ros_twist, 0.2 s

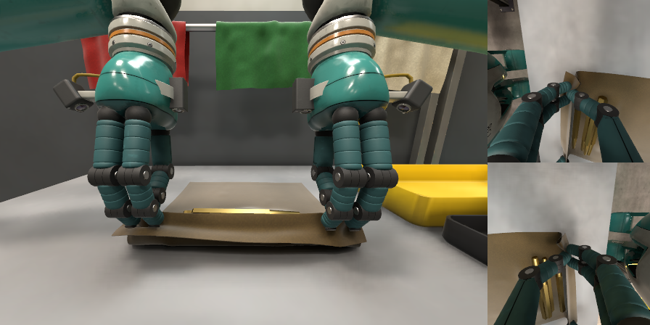R 352 -96 48, -23 1 -97, -97 0 23, 0, tips 0 -5 145, 12 5 147, -12 4 147. L 355 100 49, -23 -1 -97, 97 -1 -23, 0, tips 0 6 146, 12 -4 147, -12 -4 147. Base. Head 0 13. Camera 193 0 134, 98 0 -22, 0 -100 0

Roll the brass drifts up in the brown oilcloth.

right_twist: {linear: {x: 0.023, y: 0.000, z: 0.007}, angular: {x: 0.00, y: 0.10, z: 0.00}}
right_gripper: {position: 0.000}
right_thumb: {thumb_x: 0.000, thumb_y: 0.000, thumb_z: 0.000}
right_index: {index_x: 0.000, index_y: 0.000, index_z: 0.000}
right_middle: {middle_x: 0.000, middle_y: 0.000, middle_z: 0.000}
left_twist: {linear: {x: 0.023, y: 0.000, z: 0.007}, angular: {x: 0.02, y: 0.11, z: 0.00}}
left_gripper: {position: 0.000}
left_thumb: {thumb_x: 0.000, thumb_y: 0.000, thumb_z: 0.000}
left_index: {index_x: 0.000, index_y: 0.000, index_z: 0.000}
left_middle: {middle_x: 0.000, middle_y: 0.000, middle_z: 0.000}
cmd_vel: {linear: {x: 0.000, y: 0.000}, angular: {z: 0.00}}
head: {pan: 0.00, tilt: 0.00}
